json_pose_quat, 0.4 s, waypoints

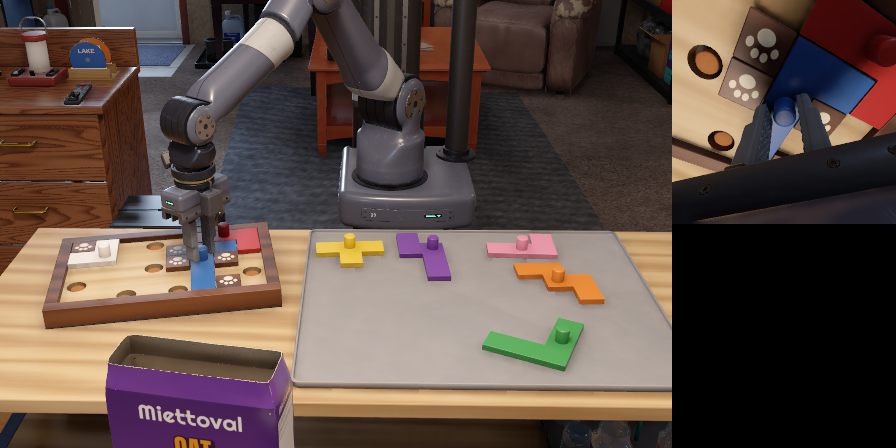R 498 -323 911, 0 0 -100, -84 55 0, 27. Base. Camera 1685 -47 1548, -90 -4 -44, -4 100 -1
{"arm": {"position": [0.498, -0.323, 0.911], "rotation": [0.003, -0.475, 0.880, 0.000], "gripper": 0.027}, "base": [0.000, 0.000, 0.000]}

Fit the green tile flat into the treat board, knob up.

{"arm": {"position": [0.517, -0.266, 0.944], "rotation": [-0.001, -0.537, 0.844, -0.004], "gripper": 0.036}}
